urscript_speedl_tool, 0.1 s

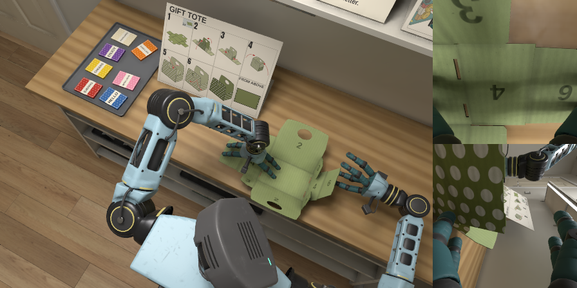R 398 990 374, -83 9 56, -7 -100 5, 112, tips 19 -66 131, 19 66 131, -19 66 131, -19 -66 131. L 135 1134 455, 0 100 0, -90 0 44, 112, tips 19 95 112, 19 -94 113, -19 -95 112, -19 95 112. Base. Camera 1929, 1 91 42, 100 -1 0

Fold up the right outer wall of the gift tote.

speedl(in_tool([-0.199, -0.073, 0.084, -0.16, -0.44, 0.04]), a=5) # right
rq_move(0) # right
set_thumb([0.000, 0.000, 0.000]) # right
set_index([0.000, 0.000, 0.000]) # right
set_middle([0.000, 0.000, 0.000]) # right
set_ring([0.000, 0.000, 0.000]) # right
speedl(in_tool([0.000, 0.000, 0.000, 0.00, 0.00, 0.00]), a=5) # left
rq_move(0) # left
set_thumb([0.000, 0.000, 0.000]) # left
set_index([0.000, 0.000, 0.000]) # left
set_middle([0.000, 0.000, 0.000]) # left
set_ring([0.000, 0.000, 0.000]) # left
set_base([0.000, 0.000, 0.00])
